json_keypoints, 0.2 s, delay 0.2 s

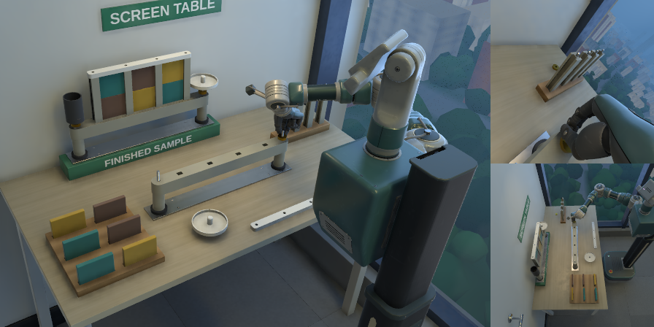R 594 -198 131, 1 -1 -100, 40 -92 1, 0, tips 29 51 117, 22 54 125, 10 57 125, -10 43 56, -22 42 51. Base. Camera -534 797 1073, 65 -49 -58, -56 -83 7
{"arm": {"points": [592.6, -197.1, 251.3, 589.6, -189.0, 131.2, 597.5, -207.3, 131.4], "thumb": [29.0, 50.7, 117.4], "index": [21.9, 54.1, 124.5], "middle": [9.6, 57.0, 125.0], "ring": [-10.0, 43.4, 55.6], "little": [-21.8, 41.7, 50.8]}, "base": [0.0, 0.0, 0.000]}

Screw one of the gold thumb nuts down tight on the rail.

{"arm": {"points": [592.4, -196.8, 251.6, 589.3, -188.6, 131.5, 597.2, -206.9, 131.7], "thumb": [20.0, 63.7, 111.5], "index": [19.9, 36.9, 117.6], "middle": [4.7, 39.0, 117.0], "ring": [-10.2, 43.7, 55.3], "little": [-21.4, 41.7, 50.9]}, "base": [-0.1, 0.0, 0.000]}
